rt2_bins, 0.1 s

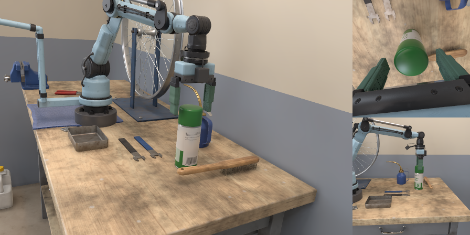R 458 138 173, 0 0 -100, 0 100 0, 94. Camera 1128 -293 391, -83 48 -30, 48 87 7

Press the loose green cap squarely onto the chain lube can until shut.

0 128 128 139 128 128 128 0
